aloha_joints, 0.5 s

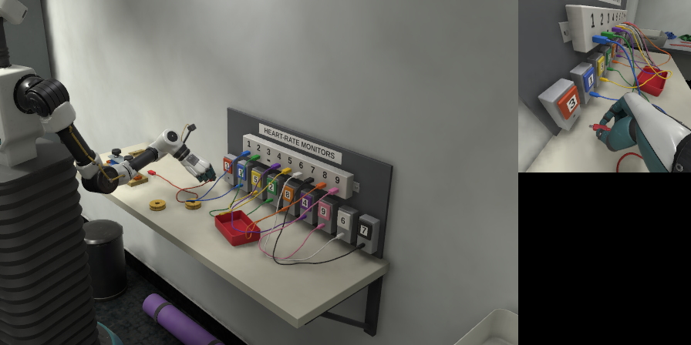R joints 16 10 83 -34 -79 116, 515 -426 930, 53 -12 -84, -25 -97 -2, 0, tips 16 36 124, 16 56 125, 7 45 62, -10 43 56, -22 42 51. Torso joints 444. Base. Camera -1085 -1590 1829, 79 47 -41, 51 -86 1
[0.275, 0.175, 1.442, -0.589, -1.378, 2.018, 0.00, 0.016, 0.036, 0.124, 0.016, 0.056, 0.125, 0.007, 0.045, 0.062, -0.010, 0.043, 0.056, -0.022, 0.042, 0.051, 0.444, 0.000, 0.000, 0.000]

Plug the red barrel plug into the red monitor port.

[0.337, 0.175, 1.304, -0.620, -1.355, 2.070, 0.00, 0.019, 0.066, 0.110, 0.022, 0.029, 0.110, 0.007, 0.045, 0.062, -0.010, 0.043, 0.056, -0.022, 0.042, 0.051, 0.444, 0.000, 0.000, 0.000]
